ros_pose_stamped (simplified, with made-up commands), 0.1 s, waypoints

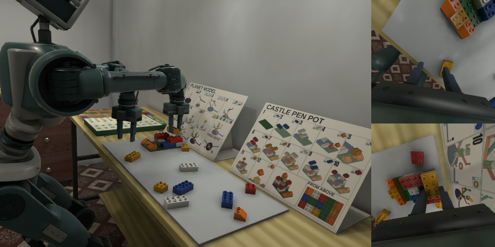R 547 2 83, 0 1 -100, 100 -3 0, 30. L 300 -33 83, 0 0 -100, 54 -84 0, 48. Base. Camera -106 -1029 441, 55 80 -26, 83 -55 8
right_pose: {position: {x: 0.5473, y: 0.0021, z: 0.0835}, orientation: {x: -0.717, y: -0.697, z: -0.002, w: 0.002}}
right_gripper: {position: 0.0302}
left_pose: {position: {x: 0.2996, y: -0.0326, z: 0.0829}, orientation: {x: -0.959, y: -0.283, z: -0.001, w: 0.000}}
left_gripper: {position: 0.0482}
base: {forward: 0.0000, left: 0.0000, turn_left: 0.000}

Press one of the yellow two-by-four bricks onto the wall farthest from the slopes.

right_pose: {position: {x: 0.5477, y: 0.0007, z: 0.0710}, orientation: {x: -0.717, y: -0.697, z: -0.002, w: 0.002}}
right_gripper: {position: 0.0004}
base: {forward: 0.0004, left: 0.0001, turn_left: 0.000}
